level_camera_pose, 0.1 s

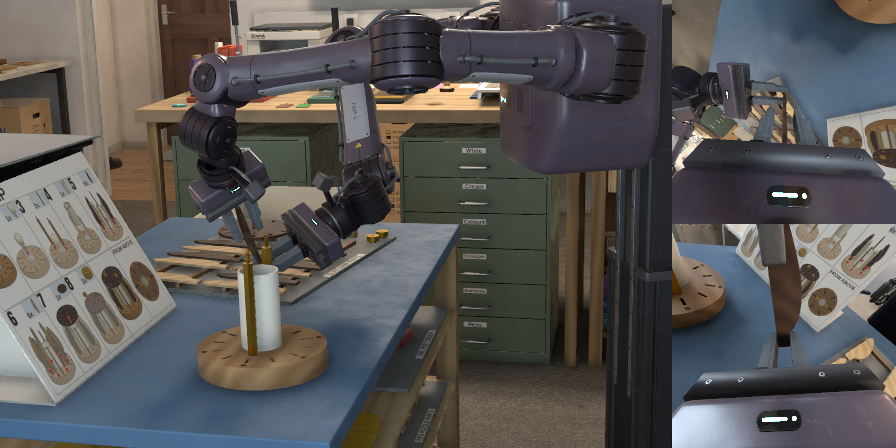R -134 494 1746, -83 42 -36, -53 -40 75, 17. L -154 414 1688, 17 82 55, -83 42 -36, 26. Base. Camera 574, -1 24 97, 100 4 0
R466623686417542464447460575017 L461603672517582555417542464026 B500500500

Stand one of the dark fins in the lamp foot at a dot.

R466623686417542464447460575000 L461603672517581556417543463000
